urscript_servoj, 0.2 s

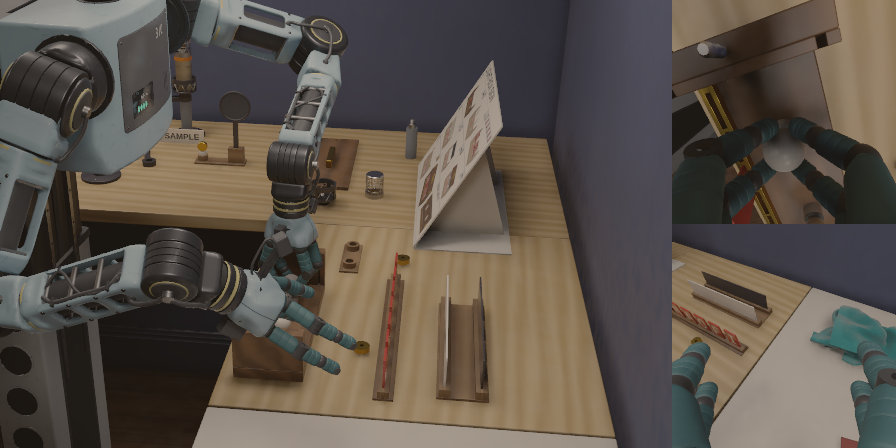R joints -18 28 30 124 72 -71 51, 451 -322 227, 67 47 -57, 57 -82 0, 112, tips 19 -66 131, 19 66 131, -19 66 131, -19 -66 131. L joints 72 31 -110 115 63 -72 -102, 323 68 62, 0 0 -100, 97 -23 0, 7, tips 20 11 130, 19 -12 130, -19 -13 130, -19 13 130. Torso joints 788. Base. Camera 668 -1361 895, -17 88 -44, 98 19 1
servoj([-0.3222, 0.4939, 0.5156, 2.1645, 1.2510, -1.2434, 0.8940]) # right
rq_move(0) # right
set_thumb([0.019, -0.066, 0.131]) # right
set_index([0.019, 0.066, 0.131]) # right
set_middle([-0.019, 0.066, 0.131]) # right
set_ring([-0.019, -0.066, 0.131]) # right
servoj([1.2620, 0.5340, -1.9171, 2.0042, 1.0986, -1.2496, -1.7824]) # left
rq_move(240) # left
set_thumb([0.020, 0.011, 0.130]) # left
set_index([0.019, -0.012, 0.130]) # left
set_middle([-0.019, -0.013, 0.130]) # left
set_ring([-0.019, 0.013, 0.130]) # left
set_torso([0.788])
set_base([0.000, 0.000, 0.0000])

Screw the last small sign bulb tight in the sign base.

servoj([-0.3218, 0.4943, 0.5164, 2.1634, 1.2527, -1.2440, 0.8933]) # right
servoj([1.3408, 0.5053, -1.9977, 2.0040, 1.1337, -1.1830, -2.3980]) # left
rq_move(255) # left
set_thumb([0.019, 0.006, 0.128]) # left
set_index([0.020, 0.000, 0.125]) # left
set_middle([-0.018, -0.002, 0.126]) # left
set_ring([-0.018, -0.002, 0.124]) # left
